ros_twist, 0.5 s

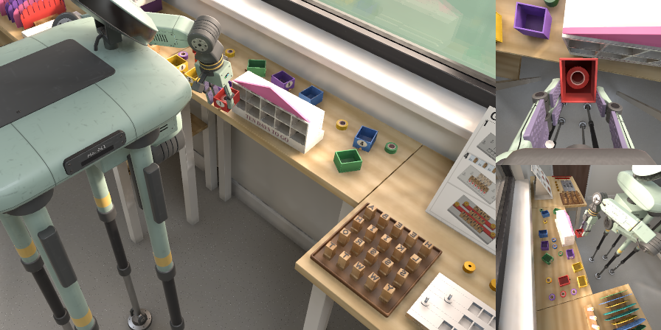R 478 29 1008, 26 5 -96, 18 -98 -1, 49. Base. Camera -265 -789 1862, 51 48 -71, 70 -71 2

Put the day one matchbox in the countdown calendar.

twist: {linear: {x: 0.009, y: -0.002, z: -0.002}, angular: {x: 0.01, y: -0.05, z: 0.01}}
gripper: {position: 0.047}
cmd_vel: {linear: {x: 0.000, y: 0.000}, angular: {z: 0.000}}
